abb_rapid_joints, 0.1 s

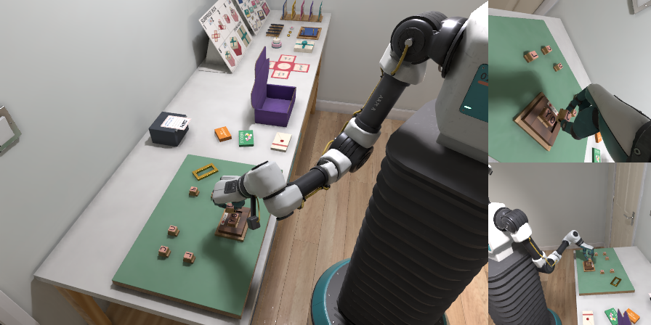R joints 9 11 94 -31 -91 41, 402 -419 105, -28 -24 -93, 60 -80 3, 8, tips 16 30 124, 16 62 126, 7 45 63, -10 43 56, -22 42 50. Torso joints 438. Base. Camera 778 72 847, -49 -54 -68, -72 70 -4
MoveAbsJ [8.5,11.3,93.7,-31.2,-91.3,41.4], vmax, fine, tool0;
g_MoveTo 8.5;
Set_thumb [15.7,30.3,124.2];
Set_index [16.0,62.3,125.5];
Set_middle [6.7,45.1,62.7];
Set_ring [-10.4,42.6,55.8];
Set_little [-22.0,41.8,50.5];
Set_torso [438.5];
Set_base [0.0,0.0,0.0];

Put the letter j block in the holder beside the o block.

MoveAbsJ [7.3,11.7,93.4,-31.7,-94.9,46.7], vmax, fine, tool0;
g_MoveTo 0.0;
Set_thumb [17.2,41.3,121.2];
Set_index [17.4,51.4,122.4];
Set_middle [6.7,45.2,62.6];
Set_ring [-10.6,42.8,55.7];
Set_little [-21.6,41.8,50.3];
